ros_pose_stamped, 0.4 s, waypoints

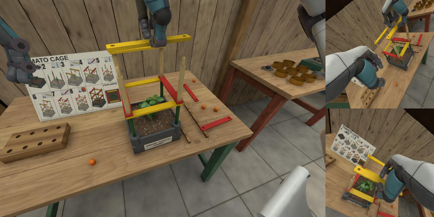R 530 -194 402, 4 1 -100, 98 -21 4, 9, tips 24 37 133, 27 76 135, 9 56 79. L 519 77 395, 0 0 -100, -71 70 0, 36, tips 21 -30 153, 34 -86 154, 9 -86 155. Base. Head -32 43. Camera 247 -44 495, 62 -39 -68, -53 -85 0
right_pose: {position: {x: 0.5295, y: -0.1943, z: 0.4016}, orientation: {x: 0.777, y: 0.629, z: 0.018, w: 0.009}}
right_gripper: {position: 0.0086}
right_thumb: {thumb_x: 0.0244, thumb_y: 0.0369, thumb_z: 0.1332}
right_index: {index_x: 0.0272, index_y: 0.0755, index_z: 0.1350}
right_middle: {middle_x: 0.0087, middle_y: 0.0562, middle_z: 0.0789}
left_pose: {position: {x: 0.5191, y: 0.0771, z: 0.3950}, orientation: {x: 0.386, y: -0.923, z: 0.000, w: 0.001}}
left_gripper: {position: 0.0358}
left_thumb: {thumb_x: 0.0213, thumb_y: -0.0298, thumb_z: 0.1531}
left_index: {index_x: 0.0341, index_y: -0.0858, index_z: 0.1544}
left_middle: {middle_x: 0.0090, middle_y: -0.0863, middle_z: 0.1548}
base: {forward: 0.0000, left: 0.0000, turn_left: 0.000}
head: {pan: -0.563, tilt: 0.754}

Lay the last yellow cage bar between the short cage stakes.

right_pose: {position: {x: 0.5184, y: -0.1896, z: 0.3842}, orientation: {x: 0.781, y: 0.625, z: 0.010, w: 0.002}}
right_gripper: {position: 0.0000}
right_thumb: {thumb_x: 0.0254, thumb_y: 0.0468, thumb_z: 0.1294}
right_index: {index_x: 0.0288, index_y: 0.0660, index_z: 0.1305}
right_middle: {middle_x: 0.0087, middle_y: 0.0563, middle_z: 0.0790}
left_pose: {position: {x: 0.5195, y: 0.0765, z: 0.3951}, orientation: {x: 0.386, y: -0.922, z: 0.000, w: 0.001}}
left_gripper: {position: 0.0360}
left_thumb: {thumb_x: 0.0212, thumb_y: -0.0303, thumb_z: 0.1531}
head: {pan: -0.561, tilt: 0.753}
